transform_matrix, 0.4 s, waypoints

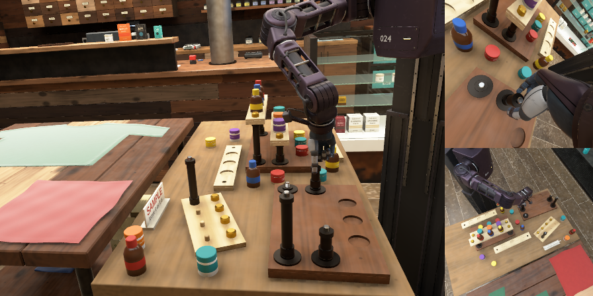R 410 -9 86, 24 20 -95, -73 -60 -31, 20, tips 12 16 105, 13 62 105, 5 36 62, -8 33 56, -18 32 50. Base. Camera 1058 610 477, -48 -81 -34, -84 54 -7
matrix: 0.634 -0.734 0.242 0.410 -0.773 -0.603 0.197 -0.009 0.001 -0.312 -0.950 0.086; gripper: 0.020; thumb: 0.012 0.016 0.105; index: 0.013 0.062 0.105; middle: 0.005 0.036 0.062; ring: -0.008 0.033 0.056; little: -0.018 0.032 0.050
base: 0.000 0.000 0.000

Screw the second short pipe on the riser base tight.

matrix: 0.635 -0.734 0.242 0.410 -0.772 -0.603 0.201 -0.009 -0.002 -0.314 -0.949 0.086; gripper: 0.017; thumb: 0.012 0.021 0.105; index: 0.013 0.058 0.105; middle: 0.005 0.036 0.063; little: -0.017 0.033 0.049
